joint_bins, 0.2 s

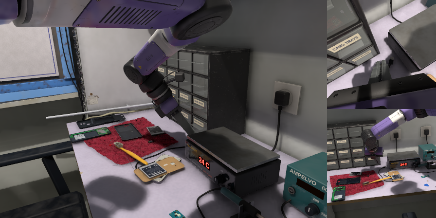R joints -16 91 -117 80 -116 81 -57, 826 394 50, 54 -19 -82, -33 -95 0, 5. Torso joints 351. Camera 442 -221 367, 40 86 -31, 90 -44 -3

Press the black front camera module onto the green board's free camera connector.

126 127 134 129 131 140 137 0 127
